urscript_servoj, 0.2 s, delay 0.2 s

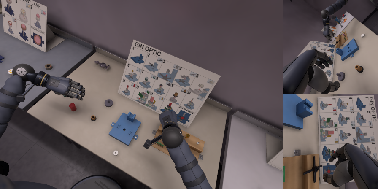R joints 45 35 -58 111 23 -71 3, 569 -118 1000, 39 -33 -86, 64 77 0, 21, tips 15 21 124, 15 72 125, 6 44 74, -10 41 66, -22 40 60. L joints -7 35 29 110 97 -88 -76, 412 330 1030, 37 -32 -87, -21 89 -41, 50, tips 15 -14 124, 21 -79 125, 4 -79 125, -12 -80 122, -28 -82 110. Torso joints 804. Camera 216 -89 1647, 53 22 -82, 53 -84 12
servoj([0.7888, 0.6118, -1.0175, 1.9344, 0.4098, -1.2321, 0.0467]) # right
rq_move(198) # right
set_thumb([0.015, 0.021, 0.124]) # right
set_index([0.015, 0.072, 0.125]) # right
set_middle([0.006, 0.044, 0.074]) # right
set_ring([-0.010, 0.041, 0.066]) # right
set_little([-0.022, 0.040, 0.060]) # right
servoj([-0.1299, 0.6196, 0.5018, 1.9245, 1.7010, -1.5280, -1.3331]) # left
rq_move(121) # left
set_thumb([0.015, -0.014, 0.124]) # left
set_index([0.021, -0.079, 0.125]) # left
set_middle([0.004, -0.079, 0.125]) # left
set_ring([-0.012, -0.080, 0.122]) # left
set_little([-0.028, -0.082, 0.110]) # left
set_torso([0.804])

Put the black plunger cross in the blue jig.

servoj([0.7444, 0.6074, -1.0284, 1.8788, 0.3616, -1.1553, 0.0540]) # right
rq_move(199) # right
set_middle([0.006, 0.044, 0.075]) # right
set_little([-0.021, 0.040, 0.059]) # right
set_index([0.021, -0.080, 0.126]) # left
set_ring([-0.012, -0.081, 0.122]) # left
